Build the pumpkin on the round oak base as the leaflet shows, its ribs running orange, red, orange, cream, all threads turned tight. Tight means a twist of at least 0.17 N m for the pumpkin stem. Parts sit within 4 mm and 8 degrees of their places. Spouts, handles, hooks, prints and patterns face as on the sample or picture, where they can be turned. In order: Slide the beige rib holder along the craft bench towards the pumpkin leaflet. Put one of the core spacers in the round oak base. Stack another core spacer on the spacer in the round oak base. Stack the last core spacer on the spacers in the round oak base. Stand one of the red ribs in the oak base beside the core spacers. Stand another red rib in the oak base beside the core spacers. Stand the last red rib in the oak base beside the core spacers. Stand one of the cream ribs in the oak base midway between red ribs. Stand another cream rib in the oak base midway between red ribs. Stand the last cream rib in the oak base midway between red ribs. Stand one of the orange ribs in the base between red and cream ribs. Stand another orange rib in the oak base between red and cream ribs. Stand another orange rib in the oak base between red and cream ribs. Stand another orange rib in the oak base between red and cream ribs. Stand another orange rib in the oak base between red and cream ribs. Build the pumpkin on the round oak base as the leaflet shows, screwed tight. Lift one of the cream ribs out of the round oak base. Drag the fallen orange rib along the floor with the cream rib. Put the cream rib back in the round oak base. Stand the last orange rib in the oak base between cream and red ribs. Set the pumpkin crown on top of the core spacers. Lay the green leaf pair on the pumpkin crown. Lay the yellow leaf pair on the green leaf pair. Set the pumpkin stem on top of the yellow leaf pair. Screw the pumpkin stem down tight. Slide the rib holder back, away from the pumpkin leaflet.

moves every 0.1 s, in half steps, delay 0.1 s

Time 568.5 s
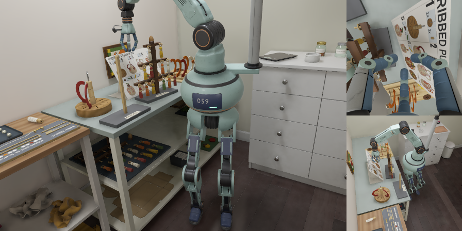C524 R435561648494600497481502598030t500477647i520511647m480512647e496464595

R581498572502472498500
R581500572502472498500
R583502570504474497500
R585502569504474499500
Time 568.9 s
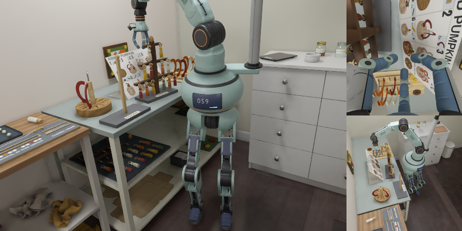C524 R453560664496600497461501592030t500477647i520511647m480512647e503463602

R584504567502474500500
R584508567502472500500
R584510565504472499500
R586512565504474499500
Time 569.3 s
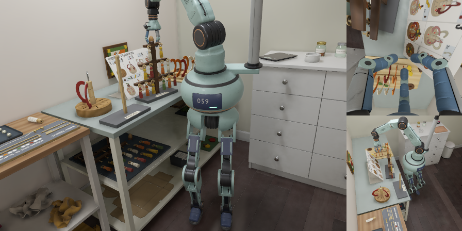C524 R469561677496600498445500584030t500477647i520511647m480512647e508464608

R586514565504474499500
R585518563504474497500
R585524561504474497500
R585532561504476499500
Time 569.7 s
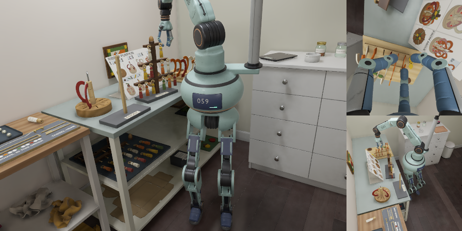C524 R488564691497600499430498571030t500477647i520511647m480512647e515466617

R582542558504480499500
R577550552504482499500
R563558543502486500500
R547564532502492500500
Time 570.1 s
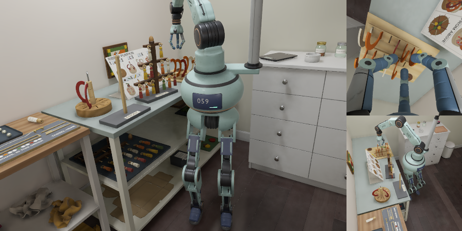C524 R506573703497600501419497559030t500477647i520511647m480512647e522472627

R526556517502496500500
R511542506
R502528500
hold
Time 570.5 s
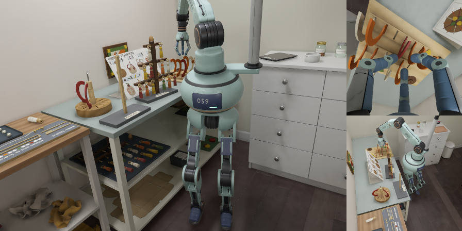C524 R513586708497600501417497555030t500477647i520511647m480512647e525479634

hold
hold
R498512498
R497524496502500500500
